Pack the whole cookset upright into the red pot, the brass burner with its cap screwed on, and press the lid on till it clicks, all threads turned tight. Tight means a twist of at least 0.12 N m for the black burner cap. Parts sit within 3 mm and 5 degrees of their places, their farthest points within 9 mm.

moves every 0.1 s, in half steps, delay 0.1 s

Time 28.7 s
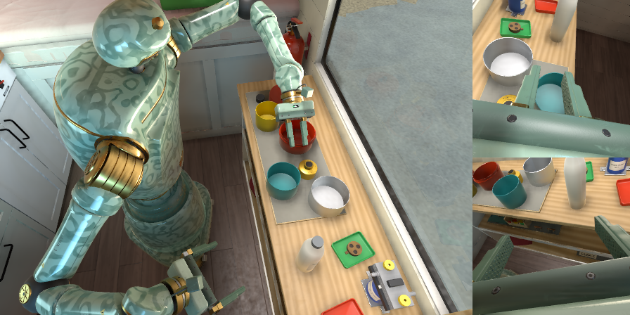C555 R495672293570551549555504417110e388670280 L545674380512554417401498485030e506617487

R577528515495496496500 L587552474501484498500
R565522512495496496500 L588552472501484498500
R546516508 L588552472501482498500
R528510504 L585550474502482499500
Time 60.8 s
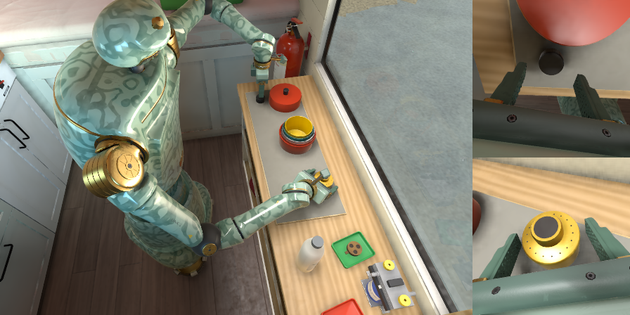C555 R574717377562555556567500426074e474693316 L520709484500600500496500400065e466633527

R500498500500500500490
R500496500500500500490
R498490499500500500490
R491482503501498498500 L498500499
R480476511501494498500
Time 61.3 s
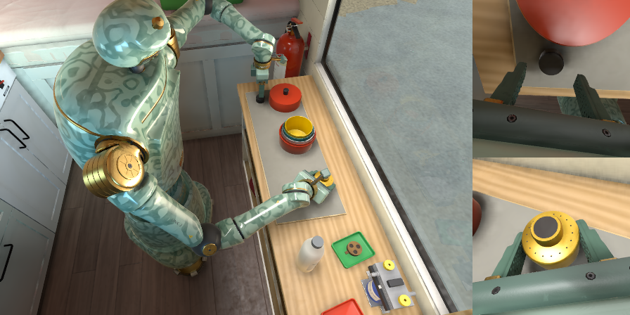C555 R574716377562555556567500426064e474693316 L520709484500600500496500400065e466633527

R464476521500488500500
R447478530500482500500
R433486536500478500500 L498498499
R424492542500474500500
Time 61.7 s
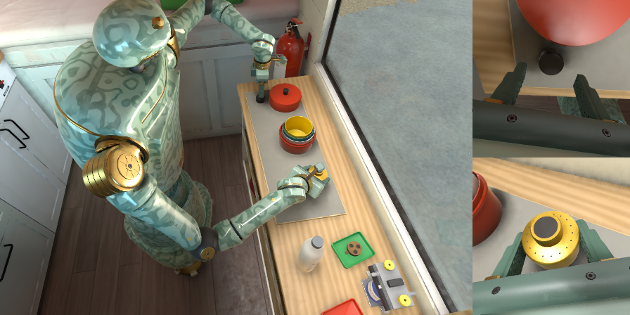C555 R567712381558555561573500431064e472693313 L520709484500600500496500400065e466633527

R420498544500474500500
R419500546500474500500
R420502542500474500500
R423506541502474501500e482510497
